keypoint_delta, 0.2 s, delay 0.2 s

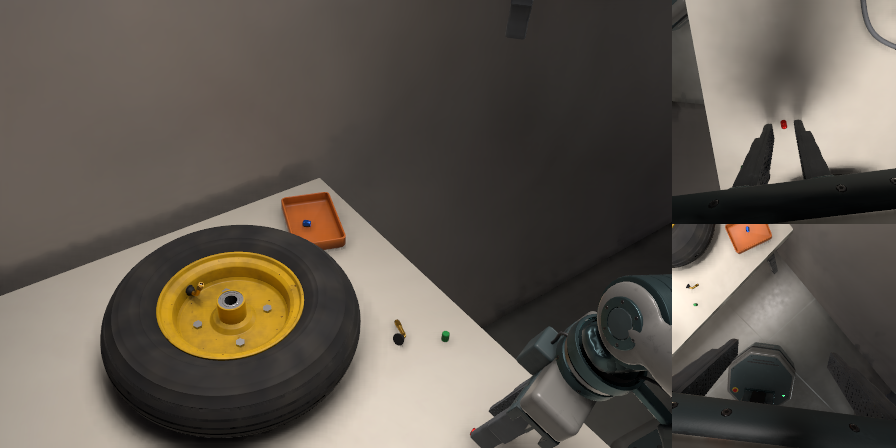R 249 323 837, 0 100 0, 30 0 95, 128. L 179 613 397, -29 93 24, -64 0 -77, 30. Camera 654, 1 64 77, 100 -1 0

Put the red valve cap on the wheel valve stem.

R500500500501499500501500500 L510518491464472535458472528
